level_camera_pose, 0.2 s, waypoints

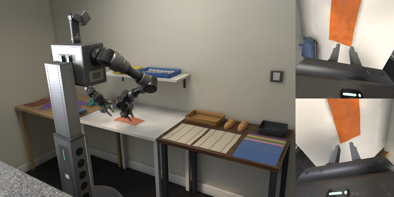R -177 771 2047, 33 82 47, 51 -57 65, 30. L -356 771 2189, 46 81 36, -51 57 -65, 30. Base. Camera 1645, -2 29 96, 100 6 0
R456693762533582547551443565030 L411693797546581536449557435030 B500500500

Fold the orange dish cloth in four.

R456691761532583546551444565030 L411691797545582535449556435030
